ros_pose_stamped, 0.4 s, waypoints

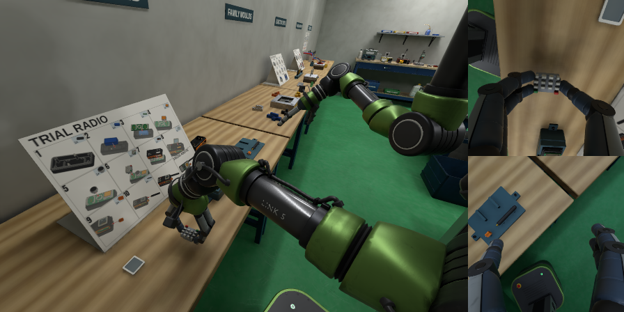R 452 -378 153, 43 -18 -88, -39 -92 0, 126, tips 0 -75 146, 12 74 147, -12 74 147. L 377 232 45, 2 0 -100, 93 36 2, 34, tips 0 27 145, 12 -24 147, -12 -24 147. Base. Camera 83 425 478, 56 -64 -52, -73 -68 6
right_pose: {position: {x: 0.4517, y: -0.3782, z: 0.1534}, orientation: {x: 0.951, y: -0.193, z: 0.235, w: 0.048}}
right_gripper: {position: 0.1261}
right_thumb: {thumb_x: 0.0000, thumb_y: -0.0749, thumb_z: 0.1456}
right_index: {index_x: 0.0115, index_y: 0.0737, index_z: 0.1467}
right_middle: {middle_x: -0.0115, middle_y: 0.0737, middle_z: 0.1467}
left_pose: {position: {x: 0.3775, y: 0.2320, z: 0.0454}, orientation: {x: 0.565, y: 0.825, z: 0.006, w: 0.010}}
left_gripper: {position: 0.0338}
left_thumb: {thumb_x: 0.0000, thumb_y: 0.0267, thumb_z: 0.1453}
left_index: {index_x: 0.0115, index_y: -0.0243, index_z: 0.1467}
left_middle: {middle_x: -0.0115, middle_y: -0.0242, middle_z: 0.1469}
base: {forward: 0.0000, left: 0.0000, turn_left: 0.000}

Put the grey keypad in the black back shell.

right_pose: {position: {x: 0.4511, y: -0.3783, z: 0.1537}, orientation: {x: 0.951, y: -0.193, z: 0.236, w: 0.047}}
right_index: {index_x: 0.0115, index_y: 0.0736, index_z: 0.1468}
right_middle: {middle_x: -0.0115, middle_y: 0.0736, middle_z: 0.1468}
left_pose: {position: {x: 0.3901, y: 0.2074, z: 0.1161}, orientation: {x: 0.564, y: 0.812, z: 0.079, w: 0.128}}
left_gripper: {position: 0.0189}
left_thumb: {thumb_x: 0.0000, thumb_y: 0.0174, thumb_z: 0.1429}
left_index: {index_x: 0.0115, index_y: -0.0182, index_z: 0.1454}
left_middle: {middle_x: -0.0115, middle_y: -0.0162, middle_z: 0.1451}
base: {forward: -0.0001, left: 0.0001, turn_left: 0.000}
